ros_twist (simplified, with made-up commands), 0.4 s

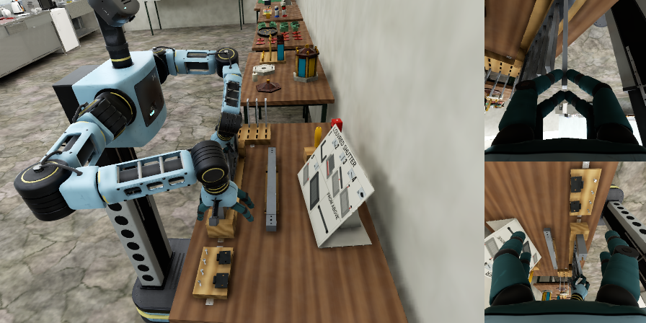R 398 -364 340, 0 31 -95, -100 1 0, 112, tips 19 -66 131, 19 66 131, -19 66 131, -19 -66 131. L 303 73 244, -34 49 -80, -79 -61 -4, 2, tips 19 8 131, 19 -10 132, -19 -6 129, -19 5 129. Base. Camera 528 -900 892, -11 80 -59, 99 8 -8

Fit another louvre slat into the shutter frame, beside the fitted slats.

right_twist: {linear: {x: 0.000, y: 0.000, z: 0.000}, angular: {x: 0.00, y: 0.00, z: 0.00}}
right_gripper: {position: 0.112}
right_thumb: {thumb_x: 0.000, thumb_y: 0.000, thumb_z: 0.000}
right_index: {index_x: 0.000, index_y: 0.000, index_z: 0.000}
right_middle: {middle_x: 0.000, middle_y: 0.000, middle_z: 0.000}
right_ring: {ring_x: 0.000, ring_y: 0.000, ring_z: 0.000}
left_twist: {linear: {x: -0.001, y: 0.004, z: -0.008}, angular: {x: 0.00, y: 0.00, z: 0.00}}
left_gripper: {position: 0.000}
left_thumb: {thumb_x: 0.000, thumb_y: 0.000, thumb_z: 0.000}
left_index: {index_x: 0.000, index_y: 0.000, index_z: 0.000}
left_middle: {middle_x: 0.000, middle_y: 0.000, middle_z: 0.000}
left_ring: {ring_x: 0.000, ring_y: 0.000, ring_z: 0.000}
cmd_vel: {linear: {x: 0.000, y: 0.000}, angular: {z: 0.000}}
